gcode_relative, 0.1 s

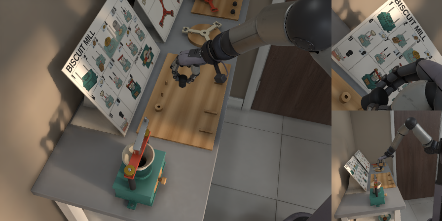R 280 -567 194, 11 -13 -99, 63 -76 17, 20, tips 13 21 104, 20 54 105, 5 54 105, -9 36 47. Base. Camera 668 -31 893, -32 -52 -79, -85 53 -1

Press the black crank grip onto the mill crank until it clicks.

G91 G1 X20.9 Y8.4 Z8.7 A0.2 B0.0 C2.8 S5.6
